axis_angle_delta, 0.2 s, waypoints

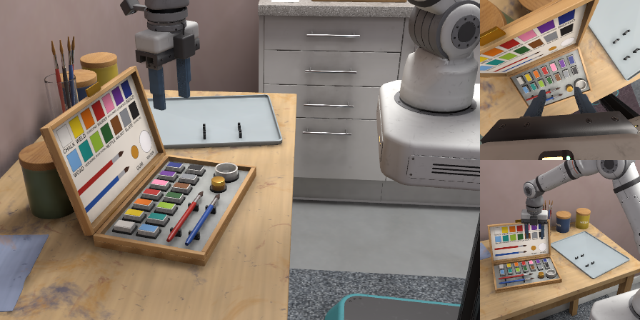R 542 285 193, 0 -1 -100, -40 -92 1, 56. Base. Camera 256 1203 562, 16 -87 -46, -98 -18 -1

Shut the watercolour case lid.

position: 3.8 1.9 3.1; rotation: 0.00 0.00 1.00 12.0
base: 0.0 0.0 0.0
